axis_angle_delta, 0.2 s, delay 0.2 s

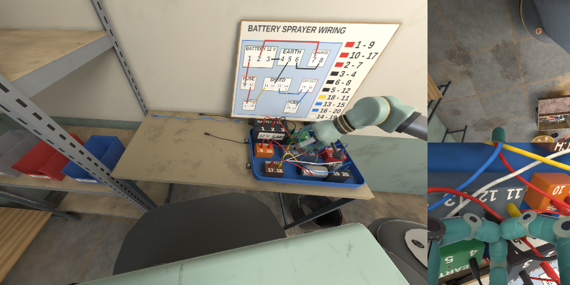R 400 -411 77, 27 42 -87, 50 71 49, 1, tips 0 -7 131, 8 4 132, -9 4 132. L 219 384 326, 0 0 -100, 0 -100 0, 142, tips 0 82 147, 71 -41 147, -71 -41 147. Base. Head -10 50. Camera 98 -12 531, 63 -11 -77, -17 -99 0

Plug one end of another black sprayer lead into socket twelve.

right position: -0.2 -0.3 -0.5; rotation: -0.84 0.54 0.04 12.2; gripper: 0.0; thumb: 0.0 0.2 -0.1; index: -0.8 -0.4 -0.6; middle: 0.8 -0.4 -0.6
left position: 0.0 0.0 0.0; rotation: 0.60 0.80 -0.01 0.1
base: 0.0 0.0 0.0
